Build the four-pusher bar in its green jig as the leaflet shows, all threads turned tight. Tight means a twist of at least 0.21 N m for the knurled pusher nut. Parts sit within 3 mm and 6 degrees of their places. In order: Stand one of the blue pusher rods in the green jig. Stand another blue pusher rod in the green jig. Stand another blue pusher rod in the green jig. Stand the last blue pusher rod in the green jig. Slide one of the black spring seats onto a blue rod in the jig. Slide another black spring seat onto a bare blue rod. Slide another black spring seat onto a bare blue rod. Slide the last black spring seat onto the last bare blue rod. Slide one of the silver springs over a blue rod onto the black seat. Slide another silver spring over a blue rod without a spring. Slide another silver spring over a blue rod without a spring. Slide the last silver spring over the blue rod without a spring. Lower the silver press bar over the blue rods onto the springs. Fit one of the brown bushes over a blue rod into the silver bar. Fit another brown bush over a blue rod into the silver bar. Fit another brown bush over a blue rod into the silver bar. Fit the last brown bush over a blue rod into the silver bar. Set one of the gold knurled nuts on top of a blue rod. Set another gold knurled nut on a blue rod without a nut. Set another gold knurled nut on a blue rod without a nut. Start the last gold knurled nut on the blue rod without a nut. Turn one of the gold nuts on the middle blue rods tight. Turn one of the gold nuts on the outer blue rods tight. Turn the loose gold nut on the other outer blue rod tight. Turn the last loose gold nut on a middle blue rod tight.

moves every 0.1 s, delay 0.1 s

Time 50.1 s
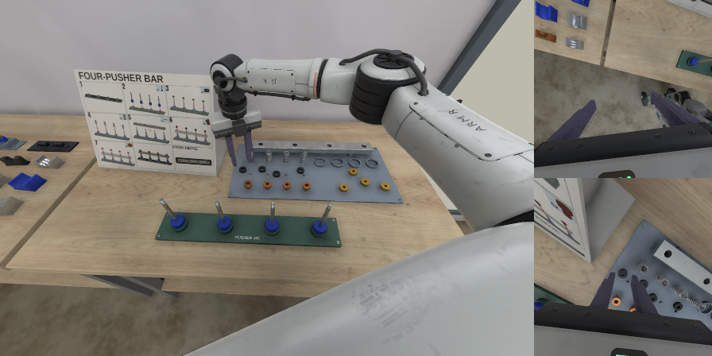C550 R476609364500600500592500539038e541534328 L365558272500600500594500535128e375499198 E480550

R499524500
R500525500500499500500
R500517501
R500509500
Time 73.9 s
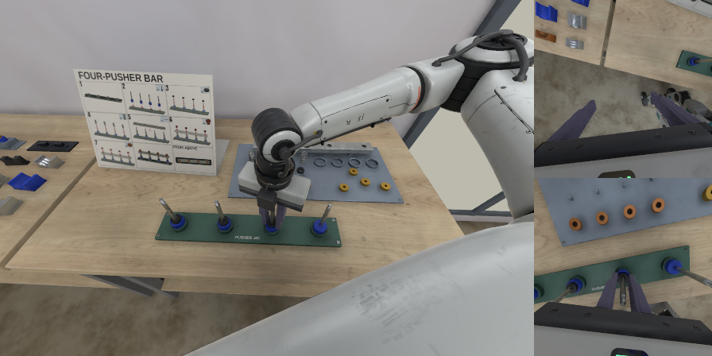C550 R500611311500600500593500463025e571528328 L365558272500600500594500535128e375499198 E480550

hold
hold
R500501501500500500513
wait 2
R500501500
hold
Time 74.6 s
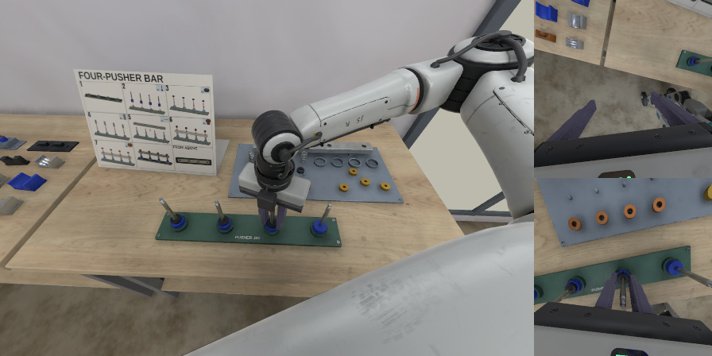C550 R500611311500600500593500463038e571528328 L365558272500600500594500535128e375499198 E480550

hold
R500492502
R502479505500499500500
R507472514500498500500
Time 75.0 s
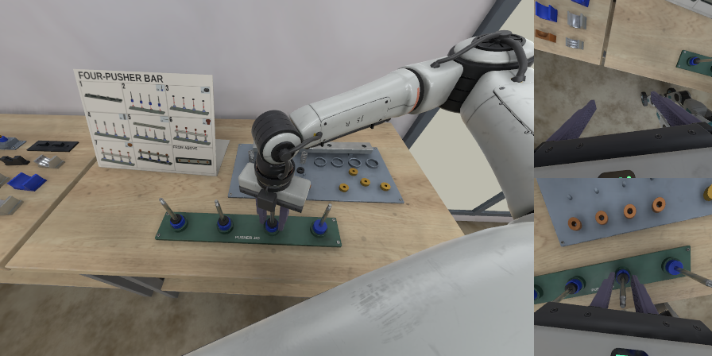C550 R500609312500600500593500463038e572526327 L365558272500600500594500535128e375499198 E480550

R512474525500496500500
R517484536500495500500
R522495545500494500500
R524504549500493500500
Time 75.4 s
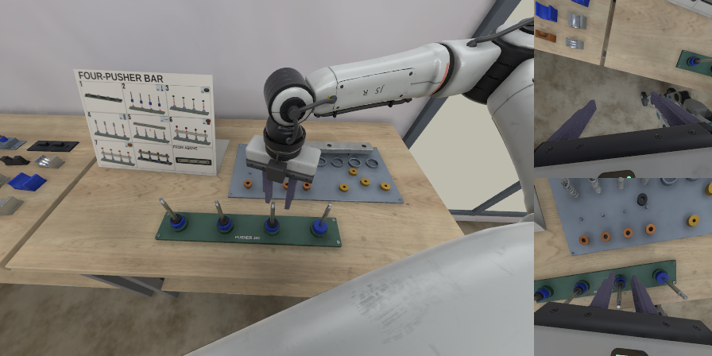C550 R506599324500600500595500469038e582525324 L365558272500600500594500535128e375499198 E480550

R524510550500493499500e514504495
R524514551501493499500
R524515550501492500500
R522514545501493500500
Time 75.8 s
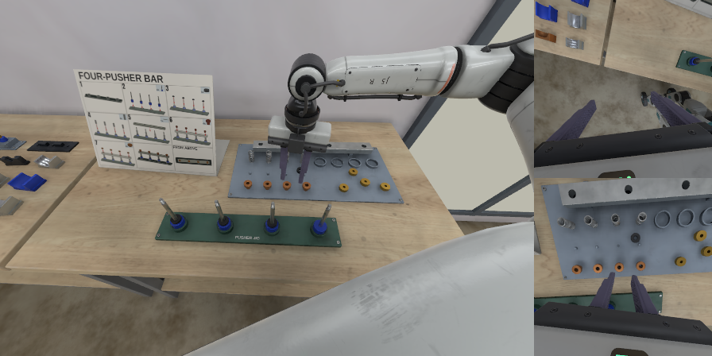C550 R516604347500600500598500480038e587528323 L365558272500600500594500535128e375499198 E480550

R518511539501495500500
R513508529501496500500
R509506520501497500500
R505504512501498499500
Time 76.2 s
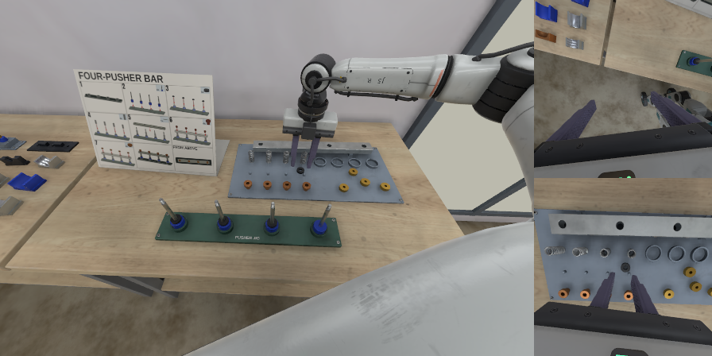C550 R524609362500600499599500487038e587531323 L365558272500600500594500535128e375499198 E480550

hold
hold
hold
hold
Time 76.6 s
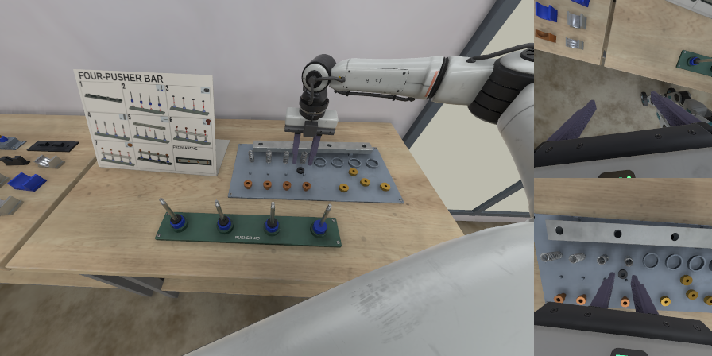C550 R524609364501600500599499488038e586531323 L365558272500600500594500535128e375499198 E480550

hold
R500506500500493501500
R500513499500488501500
R500518499500491500500
